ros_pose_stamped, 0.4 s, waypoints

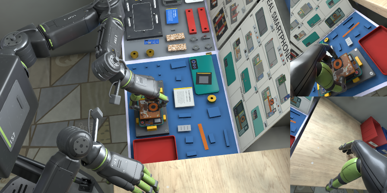R 491 -154 175, 0 0 -100, 100 0 0, 96, tips 15 -12 123, 21 106 124, 4 106 125, -13 107 122, -28 104 102. L 460 167 56, 0 -1 -100, -96 -27 0, 34, tips 16 -14 112, 17 -81 113, 7 -45 64, -11 -43 57, -22 -41 52. Base. Camera 740 -680 1264, -20 58 -79, 97 20 -9
right_pose: {position: {x: 0.4912, y: -0.1544, z: 0.1747}, orientation: {x: 0.707, y: 0.707, z: -0.002, w: 0.001}}
right_gripper: {position: 0.0960}
right_thumb: {thumb_x: 0.0149, thumb_y: -0.0120, thumb_z: 0.1231}
right_index: {index_x: 0.0211, index_y: 0.1056, index_z: 0.1242}
right_middle: {middle_x: 0.0039, middle_y: 0.1063, middle_z: 0.1253}
right_ring: {ring_x: -0.0125, ring_y: 0.1067, ring_z: 0.1216}
right_little: {little_x: -0.0282, little_y: 0.1044, little_z: 0.1022}
left_pose: {position: {x: 0.4597, y: 0.1671, z: 0.0560}, orientation: {x: 0.796, y: -0.606, z: 0.000, w: 0.003}}
left_gripper: {position: 0.0340}
left_thumb: {thumb_x: 0.0156, thumb_y: -0.0139, thumb_z: 0.1118}
left_index: {index_x: 0.0166, index_y: -0.0810, index_z: 0.1131}
left_middle: {middle_x: 0.0067, middle_y: -0.0448, middle_z: 0.0635}
left_ring: {ring_x: -0.0105, ring_y: -0.0431, ring_z: 0.0569}
left_little: {little_x: -0.0222, little_y: -0.0415, little_z: 0.0517}
base: {forward: 0.0000, left: 0.0000, turn_left: 0.000}

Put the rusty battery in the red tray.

right_pose: {position: {x: 0.4912, y: -0.1550, z: 0.1746}, orientation: {x: 0.707, y: 0.707, z: -0.002, w: 0.002}}
left_pose: {position: {x: 0.4813, y: 0.0828, z: 0.0592}, orientation: {x: 0.798, y: -0.602, z: 0.000, w: 0.004}}
left_gripper: {position: 0.0189}
left_thumb: {thumb_x: 0.0167, thumb_y: -0.0338, thumb_z: 0.1067}
left_index: {index_x: 0.0188, index_y: -0.0600, index_z: 0.1068}
left_middle: {middle_x: 0.0067, middle_y: -0.0448, middle_z: 0.0634}
left_ring: {ring_x: -0.0107, ring_y: -0.0433, ring_z: 0.0568}
left_little: {little_x: -0.0218, little_y: -0.0415, little_z: 0.0516}
base: {forward: 0.0001, left: 0.0001, turn_left: 0.000}
